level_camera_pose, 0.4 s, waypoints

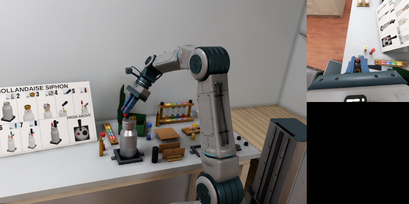R -85 453 998, -50 82 -28, -49 0 87, 15. Base. Camera 689, 3 38 93, 100 -7 0
R479613499450582472451500587015 B500500500

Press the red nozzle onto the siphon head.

R478616500450582472451500587007
